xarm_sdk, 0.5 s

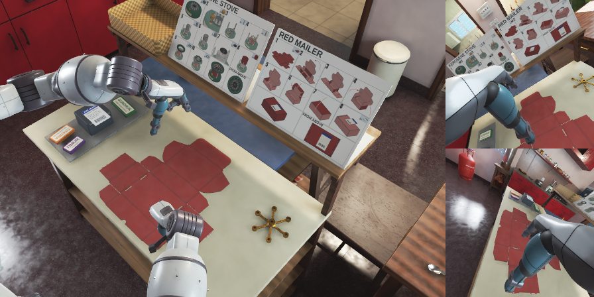R 516 -199 135, 3 11 -99, 27 96 11, 83, tips 21 -14 152, 22 125 154, 8 54 93. L 705 -65 418, 0 0 -100, -100 0 0, 83, tips 22 14 152, 22 -126 154, 8 -54 93. Base. Camera 181 -788 1302, 47 45 -76, 69 -72 0
right.set_servo_cartesian([516.4, -198.6, 134.8, 173.6, -0.2, 164.1])
right.set_gripper_position(595)
right.move_thumb(21.4, -13.8, 151.8)
right.move_index(22.0, 125.5, 154.1)
right.move_middle(8.4, 54.2, 92.9)
left.set_servo_cartesian([705.3, -65.3, 418.3, 179.7, 0.2, -90.0])
left.set_gripper_position(596)
left.move_thumb(21.6, 13.8, 151.9)
left.move_index(22.0, -125.6, 154.1)
left.move_middle(8.5, -54.4, 93.1)
base.move(0.0, 0.0, 0.0)

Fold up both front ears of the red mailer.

right.set_servo_cartesian([516.0, -177.0, 137.0, 171.9, 0.2, 167.8])
right.set_gripper_position(596)
right.move_thumb(21.2, -13.5, 151.9)
right.move_index(21.8, 129.6, 152.5)
right.move_middle(8.4, 54.2, 92.8)
left.set_servo_cartesian([705.2, -65.2, 418.3, 179.7, 0.2, -90.1])
left.move_thumb(21.6, 13.6, 151.9)
left.move_index(21.8, -129.7, 152.5)
left.move_middle(8.1, -54.1, 93.1)
base.move(-0.1, 0.2, 0.0)
